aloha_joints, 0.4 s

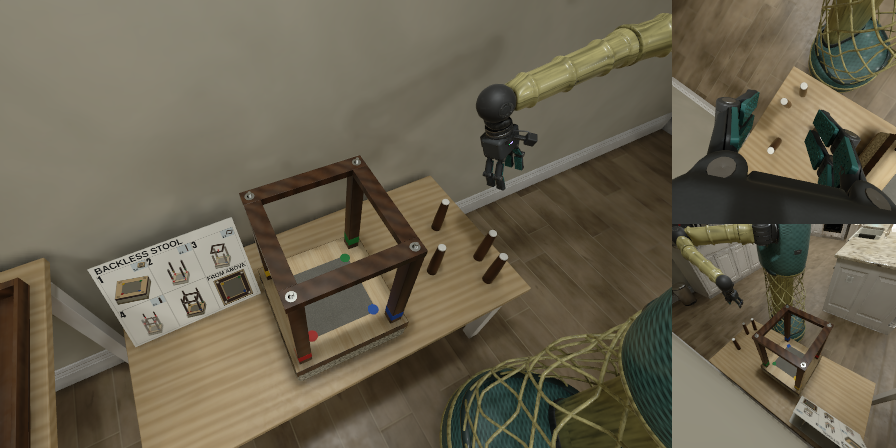R joints 84 109 77 132 92 97 -113, 273 -555 451, -42 6 -91, 64 73 -25, 72. Torso joints 736. Base. Camera 688 198 1181, 4 -59 -80, -100 -8 1
[1.470, 1.906, 1.348, 2.300, 1.609, 1.686, -1.981, 0.64, 0.736, 0.000, 0.000, 0.000]

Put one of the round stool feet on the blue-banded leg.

[1.373, 1.794, 1.245, 2.290, 1.529, 1.623, -2.164, 0.67, 0.736, 0.000, 0.000, 0.000]
